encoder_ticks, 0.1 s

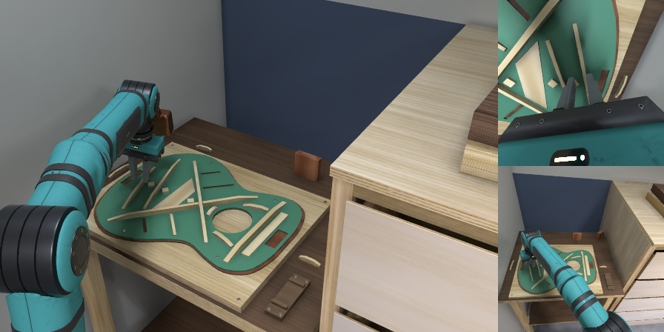R joints -10 7 93 7 76 9, 734 143 46, 5 13 -99, 1 99 13, 22. Camera -284 -397 822, 80 20 -56, 23 -97 -2
1937,2130,3100,2131,2912,2148,22

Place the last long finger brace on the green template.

1903,2192,3027,2173,2886,2331,22
